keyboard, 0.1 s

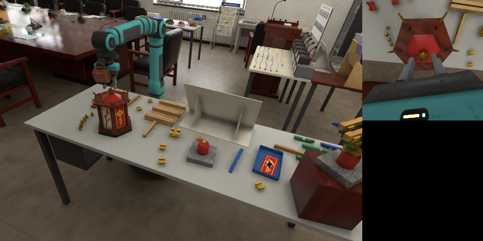R -333 481 993, 0 100 0, 100 0 -4, 42. Camera 1518, 4 56 83, 100 -7 0

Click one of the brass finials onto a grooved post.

> a17 r1 s4 x10
